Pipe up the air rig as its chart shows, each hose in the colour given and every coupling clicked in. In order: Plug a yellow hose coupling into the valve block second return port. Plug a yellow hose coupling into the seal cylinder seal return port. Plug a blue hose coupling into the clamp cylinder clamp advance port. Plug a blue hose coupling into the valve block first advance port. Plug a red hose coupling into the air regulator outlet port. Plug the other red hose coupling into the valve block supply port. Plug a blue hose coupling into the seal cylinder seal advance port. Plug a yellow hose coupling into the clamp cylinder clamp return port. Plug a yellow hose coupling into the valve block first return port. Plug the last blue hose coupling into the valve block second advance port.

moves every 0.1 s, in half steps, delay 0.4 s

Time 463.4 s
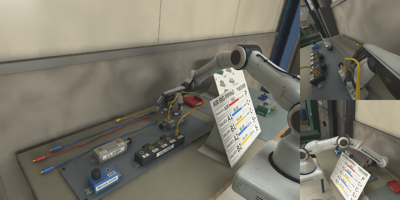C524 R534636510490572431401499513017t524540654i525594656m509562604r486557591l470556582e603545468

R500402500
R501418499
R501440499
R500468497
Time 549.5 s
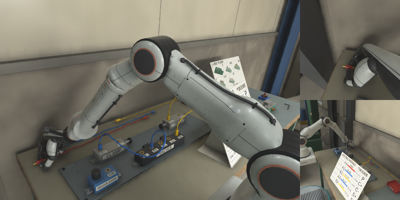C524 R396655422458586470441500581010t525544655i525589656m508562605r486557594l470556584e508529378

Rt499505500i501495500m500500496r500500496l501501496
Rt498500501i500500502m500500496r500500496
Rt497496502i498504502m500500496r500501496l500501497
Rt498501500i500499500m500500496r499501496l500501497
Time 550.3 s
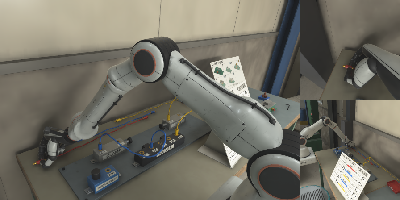C524 R397655422458586470441499581000t527550653i526581654m509562595r487557586l470557577e507529378

Rm500501498r500502498
Rt501520491r499502498
Rm500500499
hold
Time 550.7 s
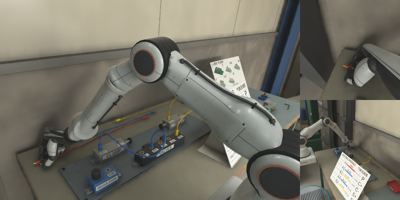C524 R397655422458586470441499581000t527551652i526580654m509563591r486559582l469559574e507529378

Rm498495500
hold
Rm499495501
hold
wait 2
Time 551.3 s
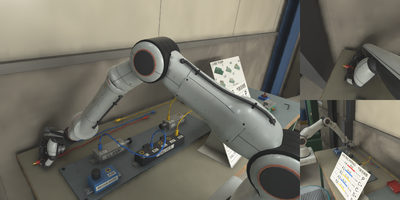C524 R397655422458586470441499581000t526551653i526580654m509562590r485561580l469559573e507529378

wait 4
R503482497501500499500
R504454496504502498500
R508418494513498495500
R515402492519494491500
R517420494518494489500
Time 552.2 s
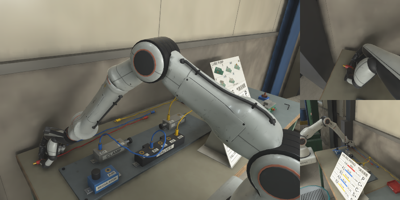C524 R397655422458586470441500581000t526552653i526580655m508557591r485561580l469559573e507529378

R515456492512496490500
R514476491510496493500
R514472494508496494500
R515470495508498494500
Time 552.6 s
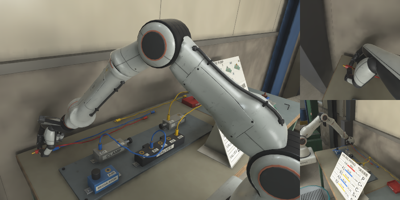C524 R398639422462590478440494579000t526552653i526580655m508557591r485561580l469559573e512518373

R515474492508498494500
R519470488511496491500
R535456486519496485500
R549444480526494481500
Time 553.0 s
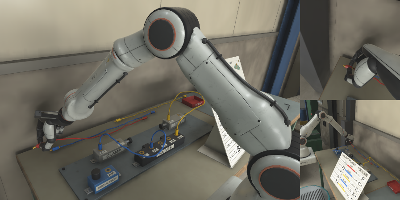C524 R401632422468593484437491578000t526552653i526580655m508557591r485561580l469559573e515512370

R558446475529494478500
R561458475526494475500
R564464475526494472500
R565470473526494472500
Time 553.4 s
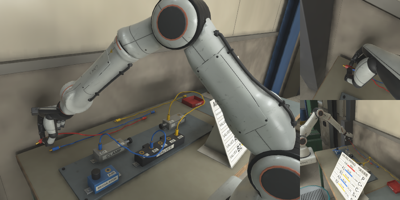C524 R407624420476597494435488575000t526552653i526580655m508557591r485561580l469559573e519506365

R565474473527494473500
R567478475526494472500
R567480475526496472500
R570484475527496471500
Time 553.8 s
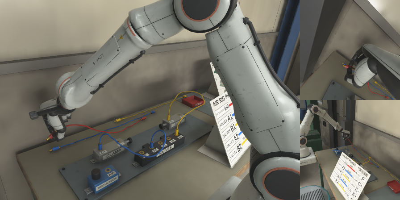C524 R420615416493599514429485569000t526552653i526580655m508557591r485561580l469559573e528496356

R570486475527494471500
R568490476526494472500
R568492476526494472500
R567498478524494471500
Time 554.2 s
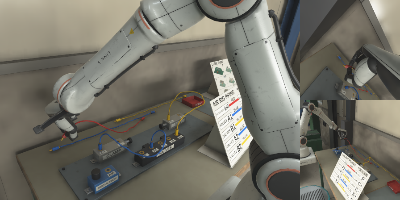C524 R435610412510594534424485564000t526552653i526580655m508557591r485561580l469559573e535491349

R567502480524494471500
R566508482526492472500
R562514483526492472500
R559522484524492471500
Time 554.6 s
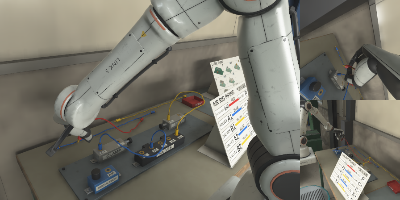C524 R451607407526580554418488556000t526552653i526580655m508557591r485561580l469559573e540487342

R555538485523492472500
R545550490520492475500
R527554495
R508542500503500494500
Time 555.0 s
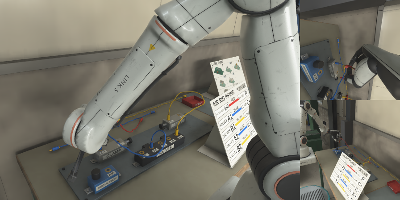C524 R463608405534565568413493550000t526552653i526580655m508557591r485561580l469559573e540487340

R503524500
hold
R503498500
hold
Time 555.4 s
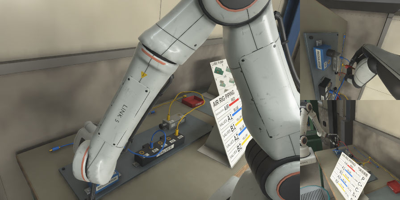C524 R470618403538552577411500545000t526552653i526580655m508557591r485561580l469559573e531491338

hold
hold
R503498503
hold
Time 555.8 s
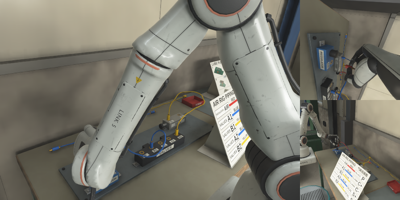C524 R470619403539551576411500545000t526552653i526580655m508557591r485561580l469559573e528493338

R503498503
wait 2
R503518503504500501500
R504538504507500501500
R503550506508500500500
R502548504507500498500
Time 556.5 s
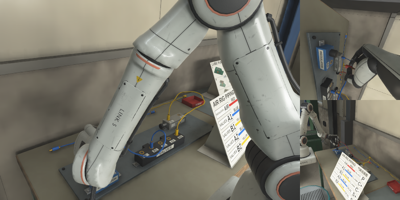C524 R470619404539551576411501545000t526552653i526580655m508557591r485561580l469559573e529493339

R503538503506500500500
R504526501
R504518501
R503514500
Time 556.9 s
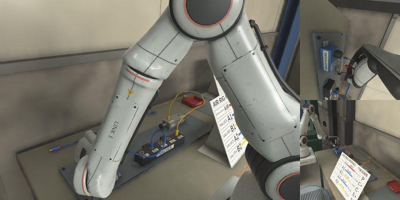C524 R471626405539548578411499546000t526552653i526580655m508557591r485561580l469559573e521498339

R503514500
R503512500
R503510500
hold
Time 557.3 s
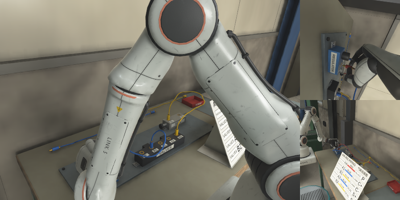C524 R471633405540546579411498546000t526552653i526580655m508557591r485561580l469559573e515503339

hold
hold
hold
R506496503
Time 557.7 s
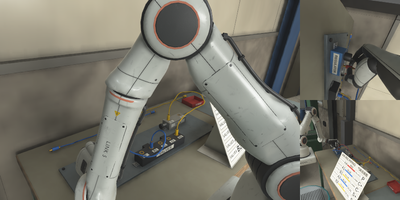C524 R470634405539546580411497545000t524552653i526580655m508557591r485561580l469559573e513505339

R506488503
R503486506
R502492507
hold
R501500501
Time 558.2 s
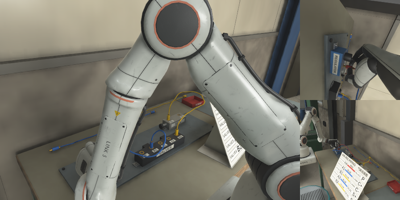C524 R470634405539547579411497545000t524552653i526580655m508557591r485561580l469559573e513504339

R503504500
R503510500
R503512500
R503510500
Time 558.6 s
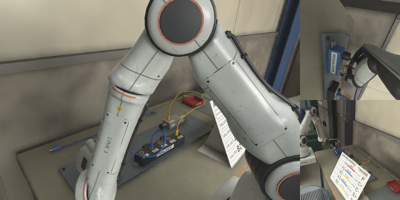C524 R471633406539546579411498546000t525552653i526580655m508557591r485561580l469559573e515503340

hold
hold
hold
hold
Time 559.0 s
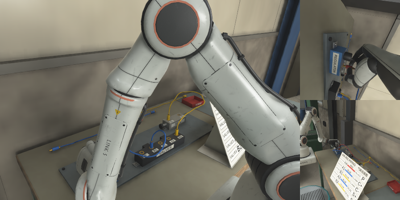C524 R471634406539546580411497546000t524552653i526580655m508557591r485561580l469559573e513505340

hold
R504496501
R503488500
R503488494
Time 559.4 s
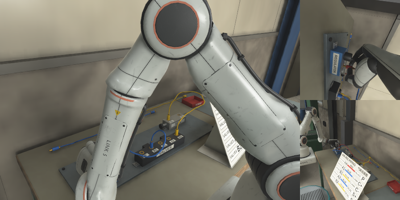C524 R470635406539546580411497545000t524552653i526580655m508557591r485561580l469559573e513505340

R502492489
hold
R501500499
R503506500
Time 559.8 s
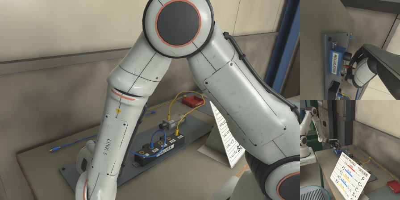C524 R471634406539547579411498546000t525552653i526580655m508557591r485561580l469559573e514504339

R503510500
R503510500
R501508501
R503506500
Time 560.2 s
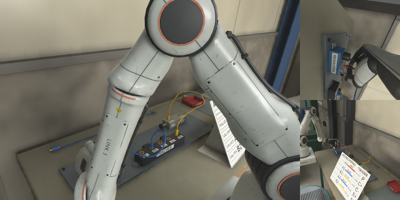C524 R471633404539546579411498546000t525552653i526580655m508557591r485561580l469559573e514504338

hold
hold
hold
R504508501505500507500
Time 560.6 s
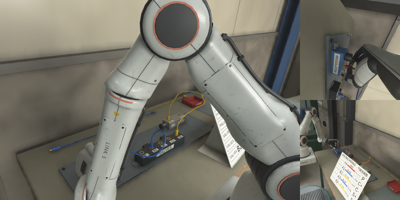C524 R471635404539546579411498546000t525552653i526580655m508557591r485561580l469559573e513505339

R504514501508500512500
R503512500505500510500
hold
hold
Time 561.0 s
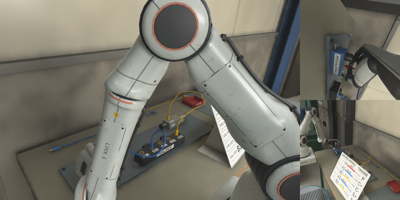C524 R471635404539546580411497545000t525552653i526580655m508557591r485561580l469559573e513505339

hold
R503502500497500497500t503515493i503486493
R503500500497500494500t501505498i501495498
Rt500499500i499500500
